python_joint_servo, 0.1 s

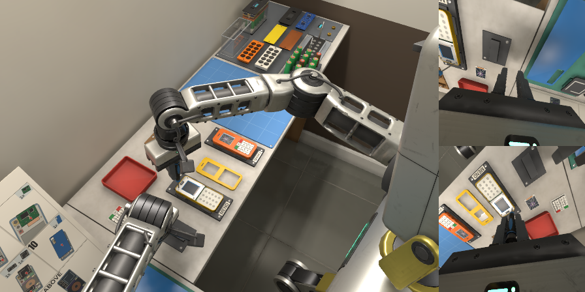R joints 96 1 -86 62 -87 96 -107, 497 39 111, 0 0 -100, 19 98 0, 16. L joints 115 48 -118 117 91 -66 80, 428 177 61, 20 -7 -98, -22 97 -11, 20. Torso joints 304. Base. Camera 160 307 759, 38 -48 -79, -76 -65 3
right.servo_j([1.667, 0.010, -1.501, 1.089, -1.516, 1.679, -1.859])
right.gripper.move(0.016)
left.servo_j([2.001, 0.842, -2.060, 2.048, 1.596, -1.160, 1.394])
left.gripper.move(0.020)
torso.move(0.304)
base.move(0.000, 0.000, 0.000)

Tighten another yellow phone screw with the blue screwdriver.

right.servo_j([1.664, 0.015, -1.495, 1.093, -1.522, 1.684, -2.376])
right.gripper.move(0.000)
